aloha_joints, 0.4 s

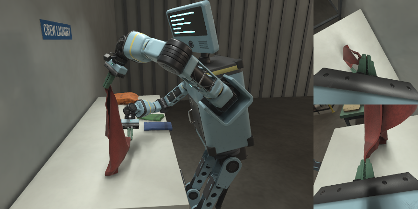R joints 53 28 -47 93 87 -67 -58, 465 -30 924, -3 80 -61, 100 8 6, 3. L joints 145 30 -108 93 99 -75 105, 546 139 1285, 52 -4 -85, 58 -72 39, 3. Torso joints 493. Base. Camera 356 1134 1489, -4 -95 -29, -100 5 -2
[2.534, 0.528, -1.884, 1.630, 1.735, -1.308, 1.828, 0.02, 0.918, 0.486, -0.824, 1.616, 1.520, -1.164, -1.013, 0.02, 0.493, 0.000, 0.000, 0.000]

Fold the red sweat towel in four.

[2.521, 0.520, -1.902, 1.595, 1.795, -1.337, 1.987, 0.00, 0.934, 0.585, -0.810, 1.693, 1.505, -1.211, -0.970, 0.04, 0.493, 0.000, 0.000, 0.000]
